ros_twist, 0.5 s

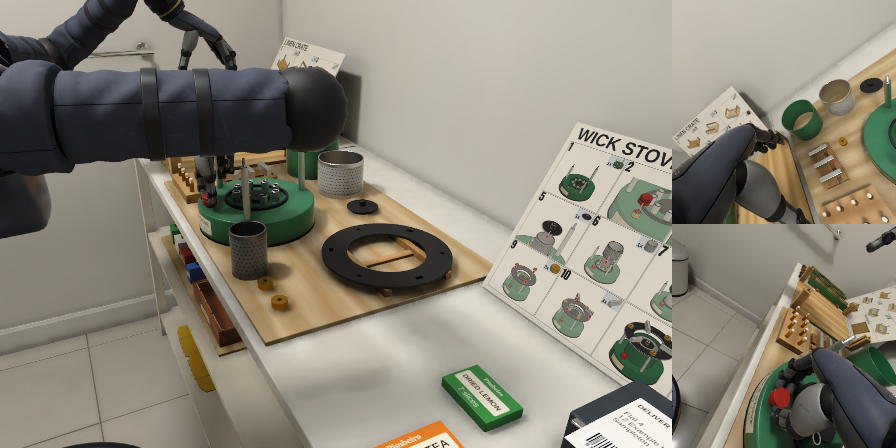R 402 83 83, -2 -2 -100, 20 98 -3, 19, tips 14 29 124, 24 64 125, 6 64 125, -9 41 57, -21 40 52. L 496 312 264, 0 0 -100, -100 0 0, 96, tips 15 12 123, 21 -106 124, 4 -106 125, -13 -107 122, -28 -104 102. Base. Camera 103 -832 479, 49 76 -43, 85 -53 2

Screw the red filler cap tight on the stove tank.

right_twist: {linear: {x: 0.002, y: 0.001, z: 0.000}, angular: {x: 0.01, y: 0.00, z: -1.70}}
right_gripper: {position: 0.004}
right_thumb: {thumb_x: 0.003, thumb_y: 0.001, thumb_z: 0.000}
right_index: {index_x: 0.000, index_y: 0.000, index_z: 0.000}
right_middle: {middle_x: 0.000, middle_y: 0.000, middle_z: 0.000}
right_ring: {ring_x: -0.001, ring_y: 0.005, ring_z: -0.002}
right_little: {little_x: -0.001, little_y: 0.002, little_z: -0.002}
left_twist: {linear: {x: 0.000, y: 0.000, z: 0.000}, angular: {x: 0.00, y: 0.00, z: 0.00}}
left_gripper: {position: 0.096}
left_thumb: {thumb_x: 0.000, thumb_y: 0.000, thumb_z: 0.000}
left_index: {index_x: 0.000, index_y: 0.000, index_z: 0.000}
left_middle: {middle_x: 0.000, middle_y: 0.000, middle_z: 0.000}
left_ring: {ring_x: 0.000, ring_y: 0.000, ring_z: 0.000}
left_little: {little_x: 0.000, little_y: 0.000, little_z: 0.000}
cmd_vel: {linear: {x: 0.000, y: 0.000}, angular: {z: 0.000}}
